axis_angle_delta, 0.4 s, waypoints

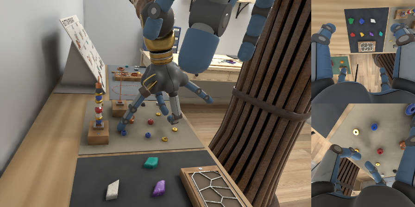R 594 21 34, -25 7 -97, -26 -97 0, 22, tips 0 -21 162, 146 0 157, 0 21 163, -146 0 157. L 753 279 292, 11 -4 -99, 38 -92 8, 195, tips 0 110 179, 110 0 179, 0 -110 179, -110 0 179. Camera 952 411 319, -55 -72 -42, -82 56 12

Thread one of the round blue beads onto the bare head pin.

right position: 0.0 1.6 -0.1; rotation: -0.21 -0.97 -0.12 0.1; gripper: 2.3; thumb: 0.0 0.0 0.0; index: 0.0 0.0 0.0; middle: 0.0 0.0 0.0; ring: 0.0 0.0 0.0
left position: 0.0 -0.1 0.1; rotation: 0.98 -0.01 0.20 0.1
